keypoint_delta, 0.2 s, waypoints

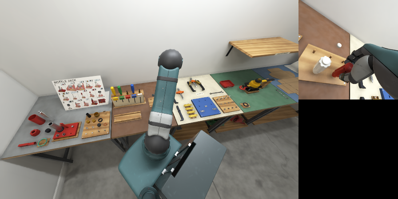R 122 768 620, 0 100 0, 21 0 98, 31, tips 15 24 125, 22 70 126, 4 70 125. Base. Head -46 52. Camera 866, 0 79 62, 100 0 0

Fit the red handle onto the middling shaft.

R500511500499501496501501505t500500500i500501500m500500500 B500500500 E501500
